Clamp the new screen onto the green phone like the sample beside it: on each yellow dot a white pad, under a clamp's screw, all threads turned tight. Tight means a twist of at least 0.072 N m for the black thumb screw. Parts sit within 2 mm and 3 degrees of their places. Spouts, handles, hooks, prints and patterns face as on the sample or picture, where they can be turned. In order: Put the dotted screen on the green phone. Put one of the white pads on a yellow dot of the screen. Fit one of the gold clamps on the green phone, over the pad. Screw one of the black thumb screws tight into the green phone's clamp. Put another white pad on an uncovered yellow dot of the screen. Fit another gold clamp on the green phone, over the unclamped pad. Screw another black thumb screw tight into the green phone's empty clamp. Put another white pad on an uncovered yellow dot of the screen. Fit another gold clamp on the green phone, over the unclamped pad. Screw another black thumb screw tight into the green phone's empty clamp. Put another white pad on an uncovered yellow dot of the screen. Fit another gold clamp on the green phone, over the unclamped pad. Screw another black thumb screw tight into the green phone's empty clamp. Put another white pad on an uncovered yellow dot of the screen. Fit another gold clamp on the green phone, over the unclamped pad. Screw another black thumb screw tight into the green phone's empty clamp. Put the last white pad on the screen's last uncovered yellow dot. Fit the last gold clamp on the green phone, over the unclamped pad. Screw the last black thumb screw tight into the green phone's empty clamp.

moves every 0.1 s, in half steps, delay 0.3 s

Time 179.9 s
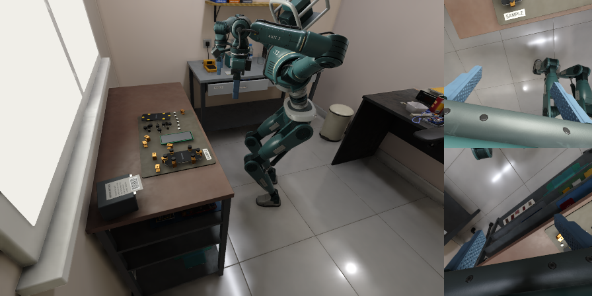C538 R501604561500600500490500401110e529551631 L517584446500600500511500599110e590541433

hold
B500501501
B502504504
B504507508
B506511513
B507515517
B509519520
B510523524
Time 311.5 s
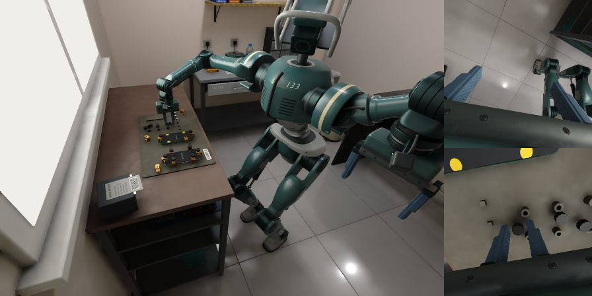C538 R436657497501600501407501463027e482585553 L582584322500600500446500584110e647541357

hold
hold
hold
hold
R503486497500492500500
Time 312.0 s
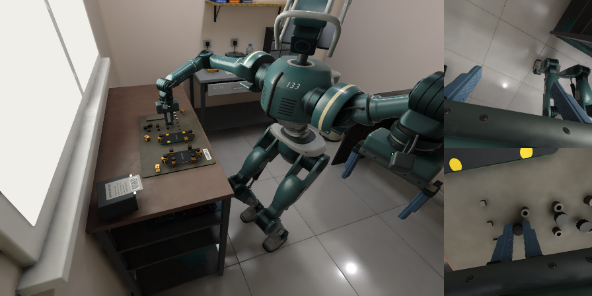C538 R436657497501600501407501463016e482585553 L582584322500600500446500584110e647541357

R506472492500482500500
R518464481500458500500e497486500
R529466467500432500500
R537478455500412500500
R542494449500398500500
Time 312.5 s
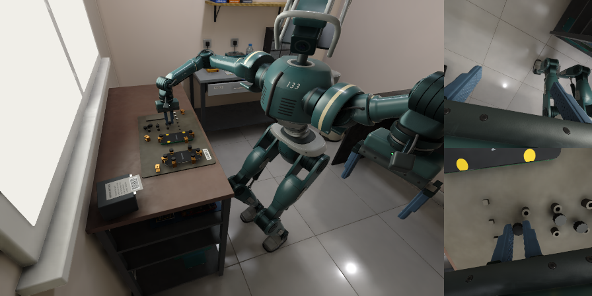C538 R436654496501600501410501457016e482584553 L582584322500600500446500584110e647541357

R543500447500392500500
R543500447500392500500
R543500447500392500500e480496474
R545500449501392498500
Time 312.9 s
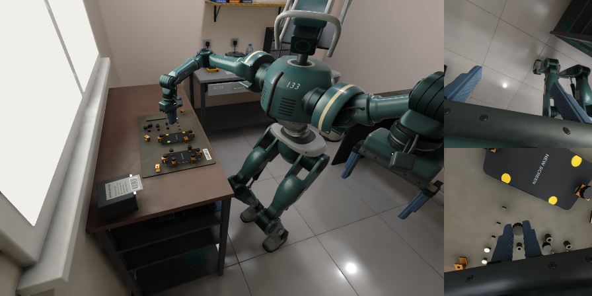C538 R443649487500600501451501413016e481583551 L582584322500600500446500584110e647541357

R545500449501392498500
R544500446498392499500
R539500452498402499500
R533500460500418500500
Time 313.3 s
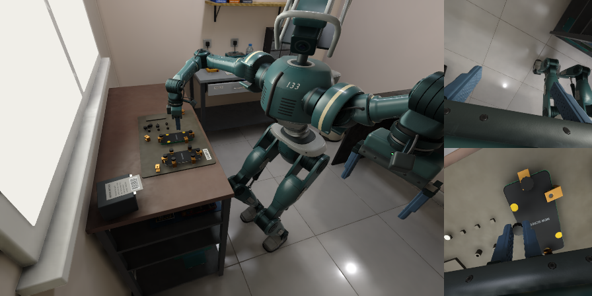C538 R452649476500600501527501404016e477583545 L582584322500600500446500584110e647541357

R521500474500446500500e488492477
R511500486500470500500e494492488
hold
hold
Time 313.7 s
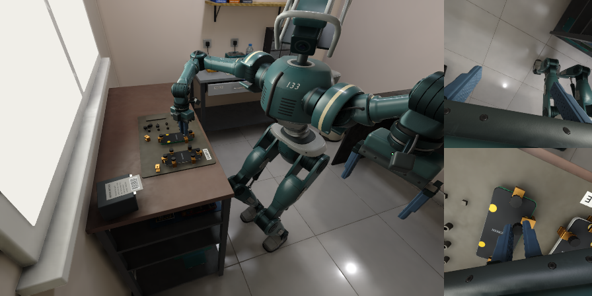C538 R460649466500600501583500445016e473583539 L582584322500600500446500584110e647541357

R500500500500500500500
hold
hold
R499502502
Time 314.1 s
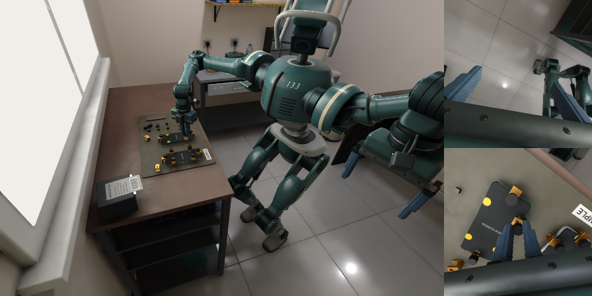C538 R462649464500600501590500457016e472582537 L582584322500600500446500584110e647541357

R499504502500502500500
R499506502
R499506502
R499506502
R500506500
R500506500
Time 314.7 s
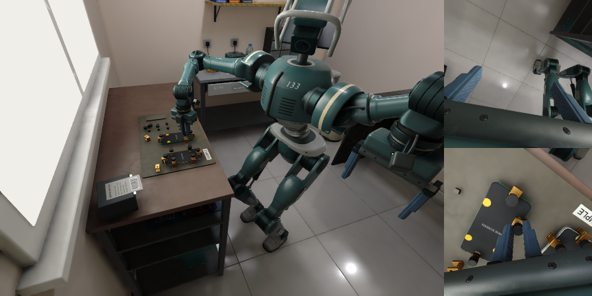C538 R462650464501600501590500456016e472583537 L582584322500600500446500584110e647541357

R500506500
R500506500
hold
hold
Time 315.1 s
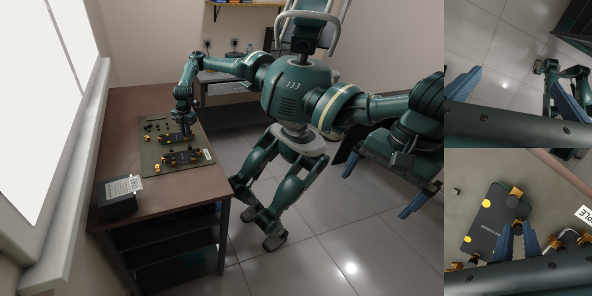C538 R462651464500600501590500456016e472583537 L582584322500600500446500584110e647541357

R500506500
R500510500500506500500
R502510501500534500500
R502510501500566500500
R502510501500594500500
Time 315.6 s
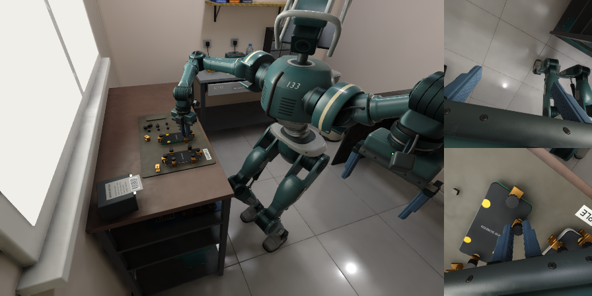C538 R462651465500600501590500456016e472583537 L582584322500600500446500584110e647541357

R502510501500612500500
R502510501500622500500
R502510501501626498500e498500496
R502510501501624498500
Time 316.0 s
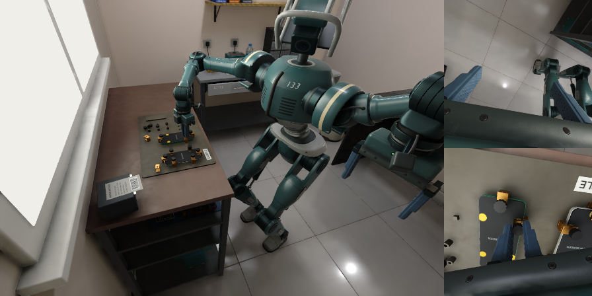C538 R462651464500600501556501417016e472584537 L582584322500600500446500584110e647541357

R502510501500622500500
R502510501500624500500
R502510501501624498500
R502510501501626498500e498502496
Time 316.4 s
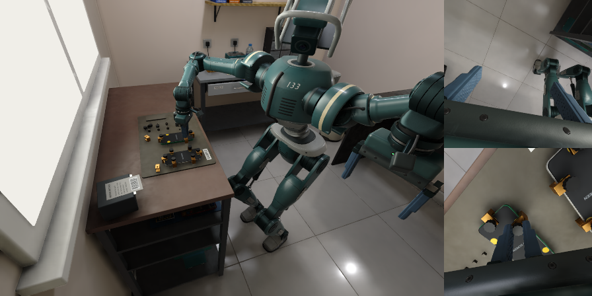C538 R462651464500600501470501405016e472584537 L582584322500600500446500584110e647541357

R502510501500624500500
R502510501500624500500
R502510501498624499500
R500510503500624497500
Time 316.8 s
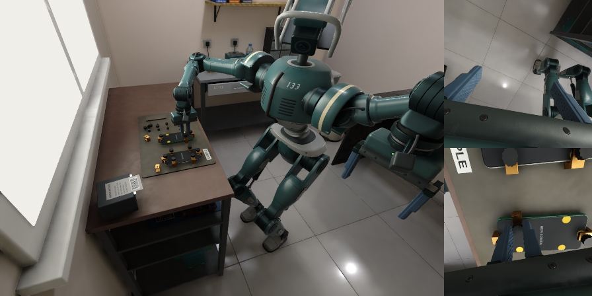C538 R461652464500600501407500464016e472585537 L582584322500600500446500584110e647541357

R500510503501622498500e500502500
R502510501501624498500e500500500
R502510501500624500500e500502497
R502510501501624498500
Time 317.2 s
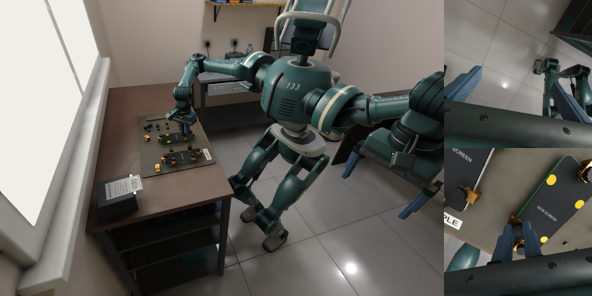C538 R461652464500600500413500550016e472586537 L582584322500600500446500584110e647541357

R502510501501624498500
R502512501501626498500
R502512501500624500500
R502512501500624500500e500500500
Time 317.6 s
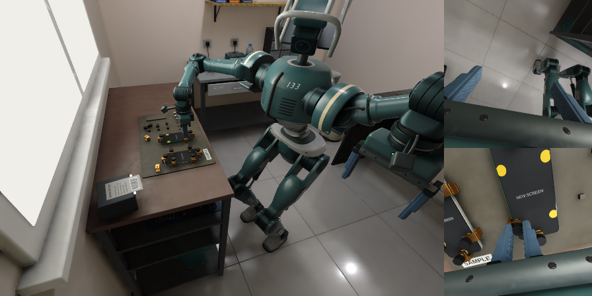C538 R461652464500600501485499599016e472586537 L582584322500600500446500584110e647541357

R502512501498620499500
R502512501500608497500
R502510501501586498500
R502510501501550498500
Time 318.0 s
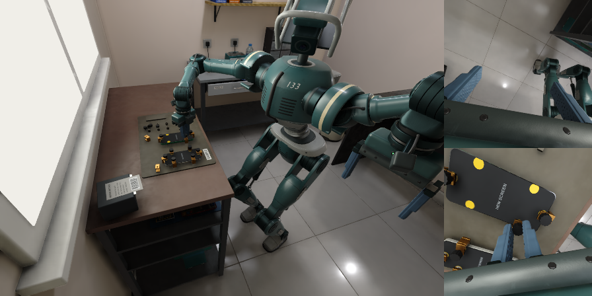C538 R461652464500600501568500574016e472587537 L582584322500600500446500584110e647541357

hold
R503506500
R501502498
R501500498
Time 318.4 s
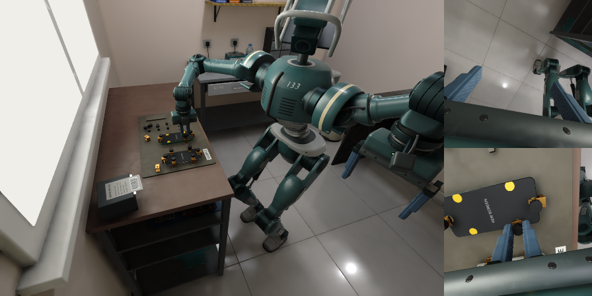C538 R461652465500600501595500531016e472587537 L582584322500600500446500584110e647541357

R501500498500500500510
R503500500500500500508
hold
R500500500
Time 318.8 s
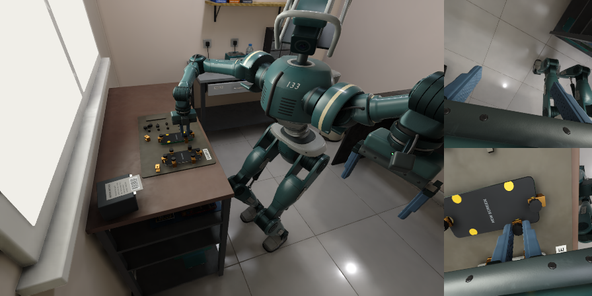C538 R461652464501600501595499531016e472587537 L582584322500600500446500584110e647541357

R500500500500492500500
R500496500500452500500
R500492500500406500500
R498488499500384500500
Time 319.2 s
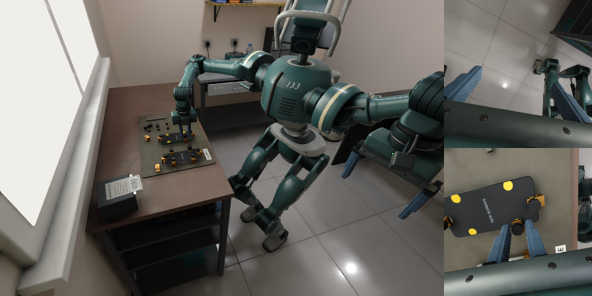C538 R462652464501600501595499531024e472587537 L582584322500600500446500584110e647541357

R498488499500378500500e498490499
R500490497500378500500e498490499
R501494498500376500485e498492496
R500498500501378498500
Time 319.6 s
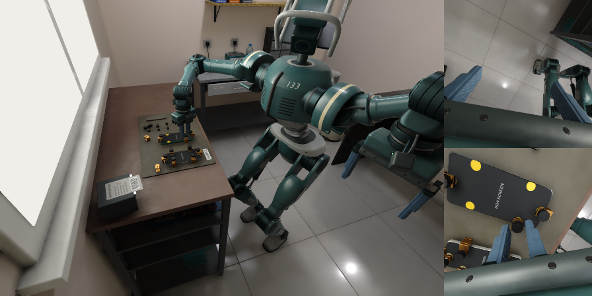C538 R462650464501600501556499583024e472587537 L582584322500600500446500584110e647541357

R500500500501376498500
R500500500500376497500
R500502500500376497500
R500500500500378500500e498490499
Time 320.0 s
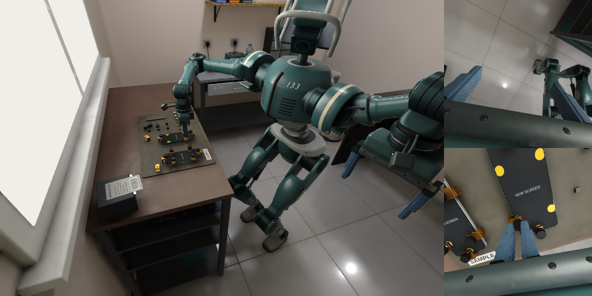C538 R462649464500600502470498595008e472585537 L582584322500600500446500584110e647541357

R500500500500378500500
R500500500500378497500
R500500500500376497500
R500500500500378497500
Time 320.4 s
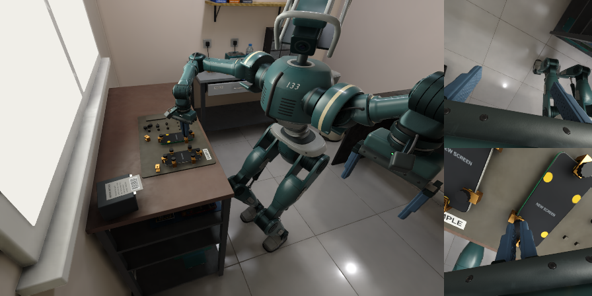C538 R462649464500600502406499535008e472585536 L582584322500600500446500584110e647541357

R500500500501378498500
R500500500500378497500e500496500
R500500500500376497500
R500500500500376497500
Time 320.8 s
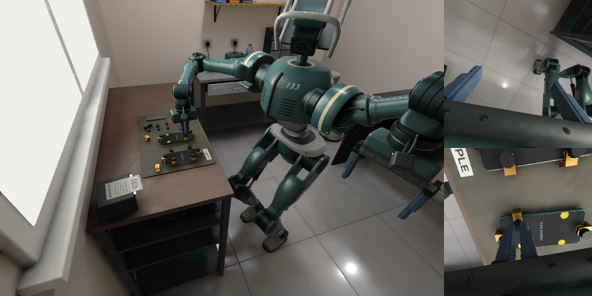C538 R462649464501600503414502449008e472585536 L582584322500600500446500584110e647541357

R500502500500376497500e498496496
R500500500500378497500
R500500500500376497500
R500500500500378497500
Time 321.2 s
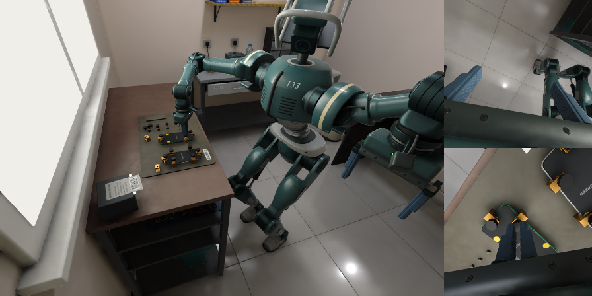C538 R462649464501600503486503401008e472585536 L582584322500600500446500584110e647541357

R500500500501388498500e498494496
R500500500501428498500
R500500500501472498500
hold
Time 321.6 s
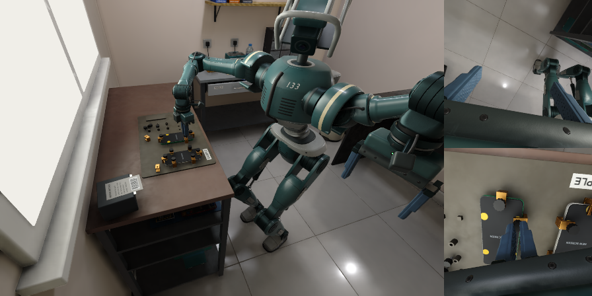C538 R462649464501600503568502427008e471584536 L582584322500600500446500584110e647541357

R500500500500500500500
hold
R500508500
R500518503500506500500
R500520503499532502500
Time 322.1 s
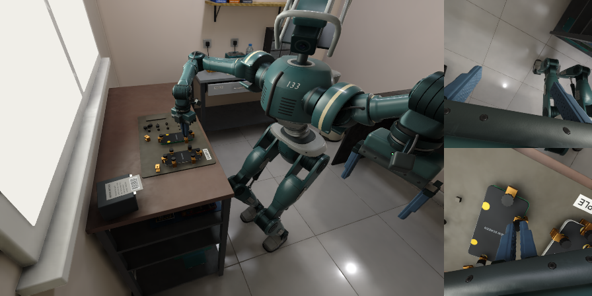C538 R462649464501600504582502443008e471583535 L582584322500600500446500584110e647541357

R501522506500564503500
R501524506502592501500
R501524506503610500500
R501524506503620500500e498506496
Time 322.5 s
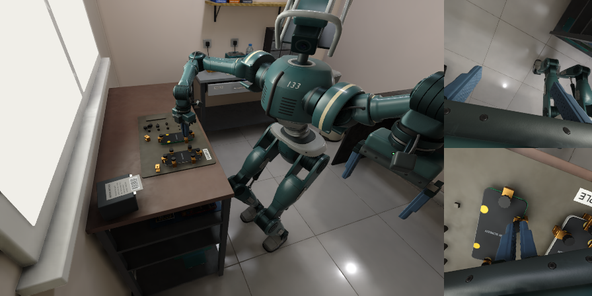C538 R462650464500600503573502431008e471584536 L582584322500600500446500584110e647541357

R502524504502622501500e500504503
R503524505502624501500e500506500
R503524505502624501500
R503524505502622501500
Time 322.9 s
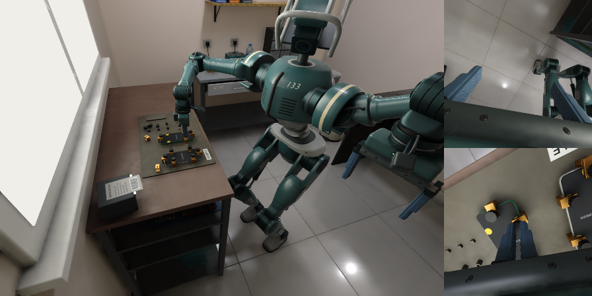C538 R461650464500600503502503400008e471584536 L582584322500600500446500584110e647541357

R503524505502622501500
R503524505502622501500
R503524505502622501500
R503524505502624501500e500504500
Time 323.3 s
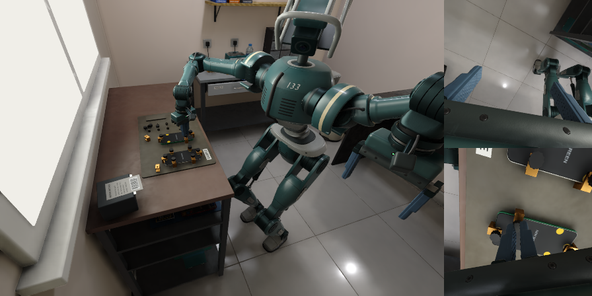C538 R461650464500600503424502435008e471585536 L582584322500600500446500584110e647541357

R502524504502622501500
R502524504502622501500
R502524504502622501500
R502524504502624501500
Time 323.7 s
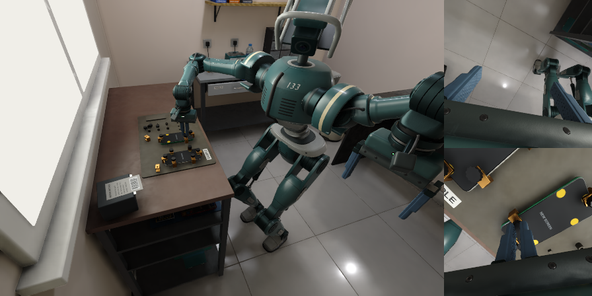C538 R461650464500600503402499517008e472586536 L582584322500600500446500584110e647541357

R503524503503622503500
R503524503503624503500
R502524504502622501500e499504494
R502524504503622500500
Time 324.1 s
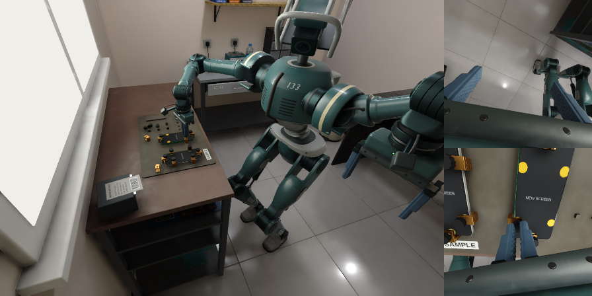C538 R461650464500600502451498587008e472587537 L582584322500600500446500584110e647541357

R502524504503622500500
R502524504502622501500
R502524504502620501500
R502524504503606500500
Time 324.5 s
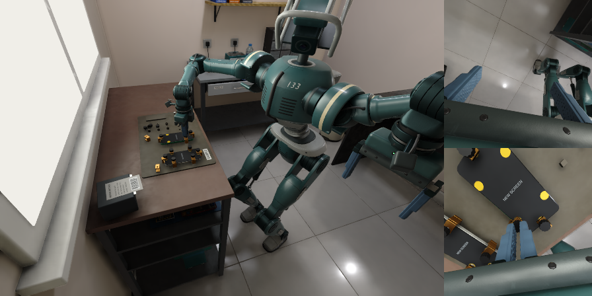C538 R462650464500600503536498593008e472587536 L582584322500600500446500584110e647541357

R500522503504586498500e498506496
R499510502504552498500e496498492
R498498499501514498500
R498494499501468498500
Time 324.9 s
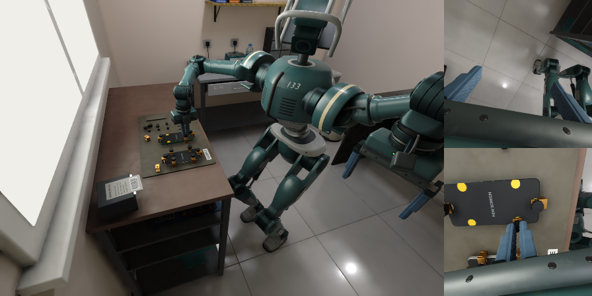C538 R462650464500600502592499540008e472588537 L582584322500600500446500584110e647541357

R500494500501432498500
R501498498500404497500
R500500500500386497500
R500502500500378497500e500494503
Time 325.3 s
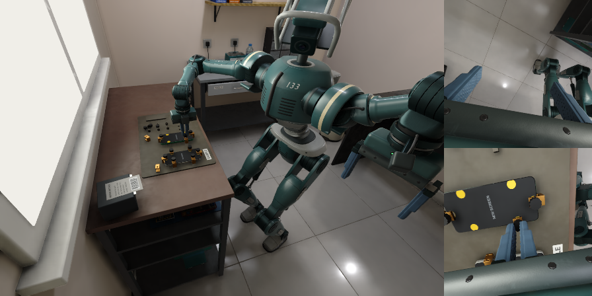C538 R461649464501600504591498542008e472588536 L582584322500600500446500584110e647541357

R500502500500378497500
R500500500498378496500
R500500500498378496500
R500500500500378497500
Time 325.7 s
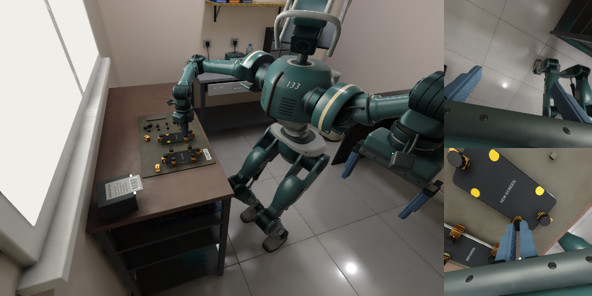C538 R462649464501600504531496595008e472587536 L582584322500600500446500584110e647541357

R500502500500378497500e498492499
R500502500500378497500
R498500499500376497500
R500500500500378497500
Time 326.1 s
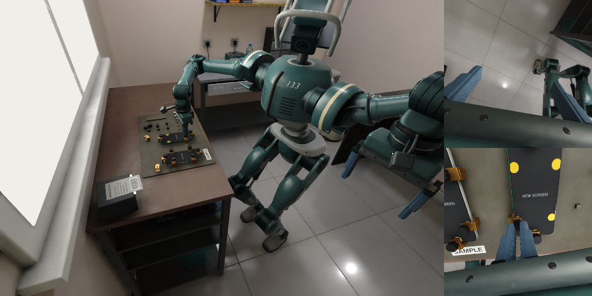C538 R462649464501600504445497584008e472587536 L582584322500600500446500584110e647541357

R500500500501378496500
R500500500501378496500e498492499
R500500500498376496500
R500500500498376496500
